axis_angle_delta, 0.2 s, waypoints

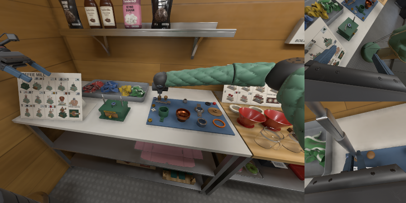R 842 118 90, 66 9 -74, 13 -99 0, 11. L 471 635 312, 19 -67 -72, -89 -42 16, 110. Camera 145 25 486, 80 18 -58, 22 -98 0

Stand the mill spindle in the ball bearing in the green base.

right position: -2.1 2.4 5.3; rotation: -0.33 0.94 0.09 0.4; gripper: 0.0
left position: 0.0 0.0 0.0; rotation: 0.57 0.46 0.68 0.8
